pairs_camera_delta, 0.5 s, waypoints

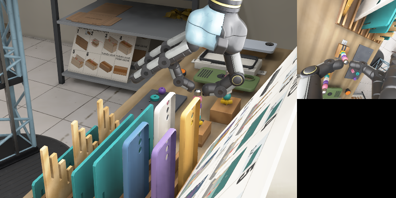R 98 -16 934, -21 85 48, -97 -24 -2, 14, tips 0 -20 158, 30 125 157, 0 17 160, -30 124 157. Camera 531, 0 -89 -47

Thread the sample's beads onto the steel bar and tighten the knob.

position x=+0 y=+0 z=+0 rotation rx=-0.2 ry=+1.0 rz=+0.5 grip=-10 thumb thumb_x=+0 thumb_y=+5 thumb_z=+0 index index_x=+0 index_y=+0 index_z=+1 middle middle_x=+0 middle_y=-5 middle_z=+0 ring ring_x=+0 ring_y=+0 ring_z=+0
